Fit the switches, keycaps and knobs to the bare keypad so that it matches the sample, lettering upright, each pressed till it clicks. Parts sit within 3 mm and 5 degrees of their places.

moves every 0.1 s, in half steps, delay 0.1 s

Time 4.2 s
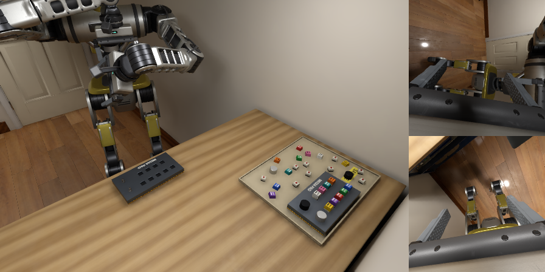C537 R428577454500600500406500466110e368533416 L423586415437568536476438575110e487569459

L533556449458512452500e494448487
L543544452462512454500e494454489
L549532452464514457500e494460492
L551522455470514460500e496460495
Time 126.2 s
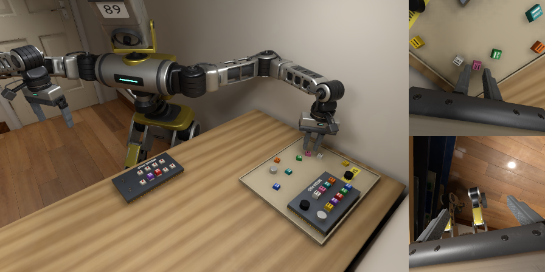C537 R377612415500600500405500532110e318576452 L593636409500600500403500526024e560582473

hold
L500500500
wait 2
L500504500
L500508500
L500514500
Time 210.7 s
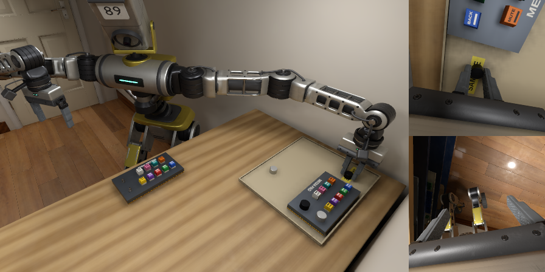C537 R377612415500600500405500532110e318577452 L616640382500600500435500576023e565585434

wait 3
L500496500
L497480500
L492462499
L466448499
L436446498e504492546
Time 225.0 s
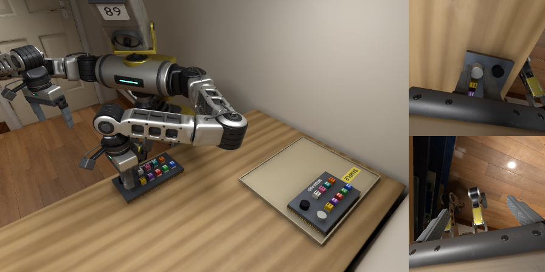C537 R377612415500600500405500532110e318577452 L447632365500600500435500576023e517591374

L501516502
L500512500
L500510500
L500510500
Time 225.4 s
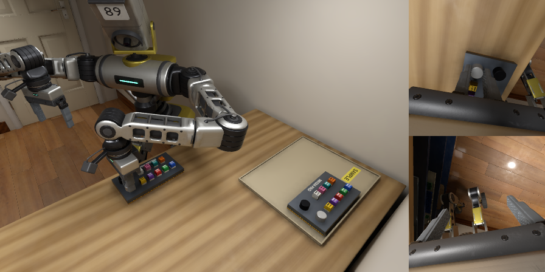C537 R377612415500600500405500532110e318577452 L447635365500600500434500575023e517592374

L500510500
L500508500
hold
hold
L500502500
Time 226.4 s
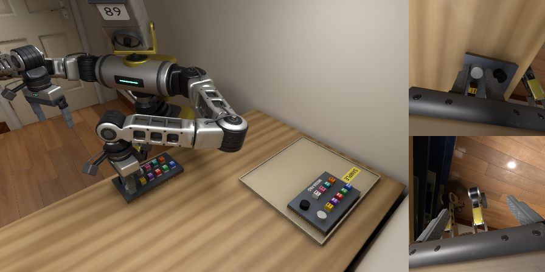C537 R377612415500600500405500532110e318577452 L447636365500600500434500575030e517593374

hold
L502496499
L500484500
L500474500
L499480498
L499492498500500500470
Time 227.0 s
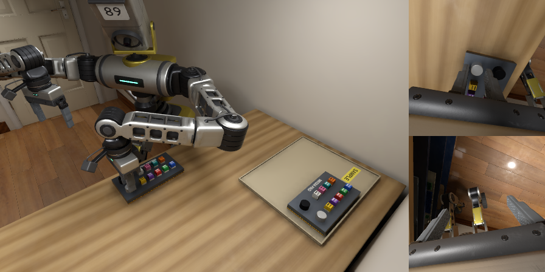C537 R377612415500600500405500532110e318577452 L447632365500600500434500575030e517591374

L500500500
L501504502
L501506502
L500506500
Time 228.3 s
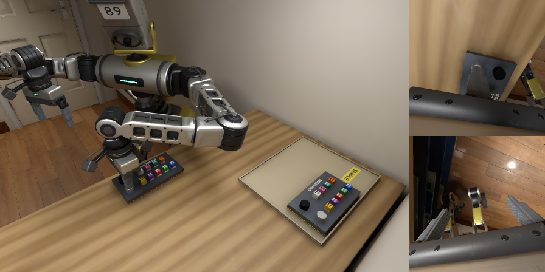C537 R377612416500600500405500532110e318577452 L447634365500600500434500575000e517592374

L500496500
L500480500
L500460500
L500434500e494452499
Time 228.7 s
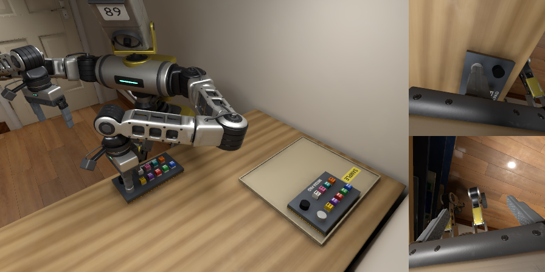C537 R377612415500600500405500532110e318577452 L447630365500600500434500575000e517590374

L501410504500500500540e501420504
L514398527500500500540e513408515
L529404551500500500540e526418525
L544432575500500500523e542442533
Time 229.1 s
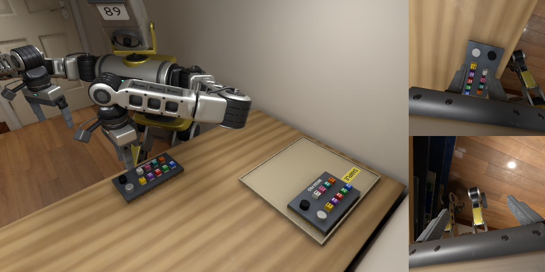C537 R377612415500600500405500532110e318577452 L450609371500600500434500575046e520572377

L551460590e549470532
L544484575e540492524
L529498551e525498515
L515502524
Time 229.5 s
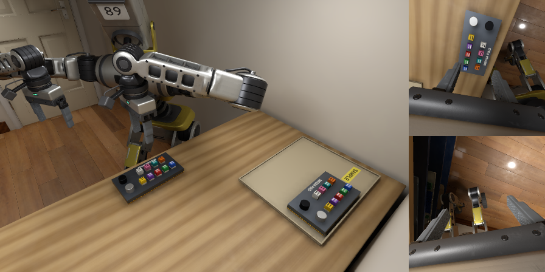C537 R377612415500600500405500532110e318577452 L459603387500600499434500575060e529568383

L504500507
hold
hold
hold
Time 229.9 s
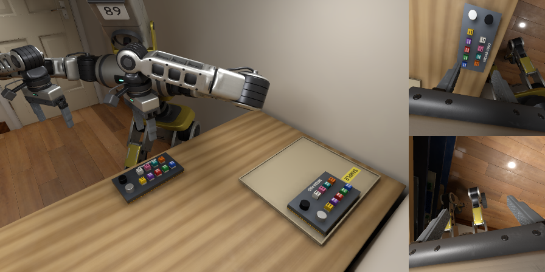C537 R377612415500600500405500532110e318577452 L459603388500600500434500575060e529568383

hold
hold
hold
hold
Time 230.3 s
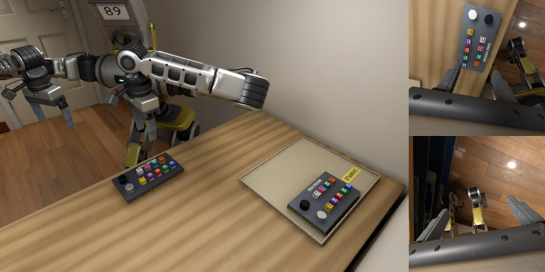C537 R377612415500600500405500532110e318577452 L459603388500600500434500575060e529568383

hold
hold
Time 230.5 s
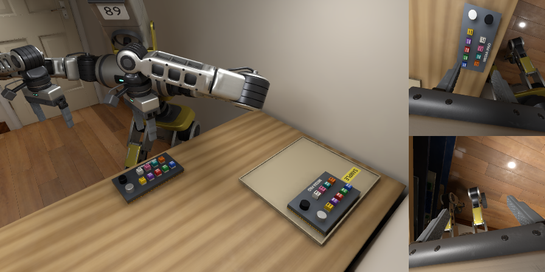C537 R377612415500600500405500532110e318577452 L459603388500600500434500575060e529568383

hold
hold
hold
hold
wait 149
done
